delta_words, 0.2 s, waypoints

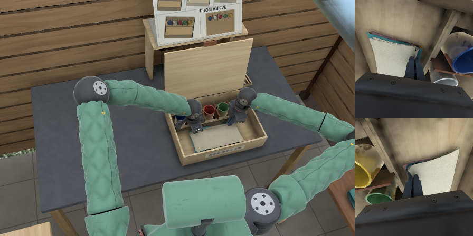R 366 1409 923, -20 98 -6, 29 0 -96, 2. L 191 1409 870, 20 98 6, -29 0 96, 2. Base. Camera 1450, 6 83 55, 100 -7 0

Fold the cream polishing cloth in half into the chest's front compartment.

R right 0 tipaway 0 close 2 L down 1 away 1 tipaway 0 close 2 B500500500
